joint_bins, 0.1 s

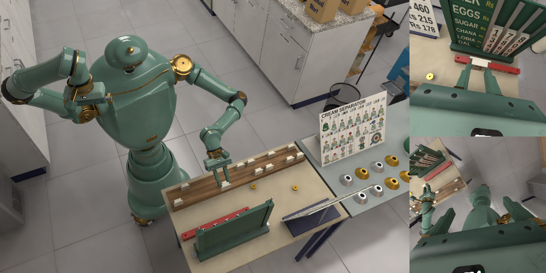R joints 170 33 -117 82 -101 153 -173, 338 -221 633, 5 -1 -100, -43 -90 -2, 110. L joints 66 39 -68 112 57 -89 85, 572 142 200, 70 -12 -70, -17 -99 0, 31. Torso joints 350. Base. Camera 1067 -273 1364, -51 33 -79, 54 84 0

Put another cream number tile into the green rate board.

128 128 128 128 128 128 128 255 138 117 131 111 136 126 120 45 128 128 128 128
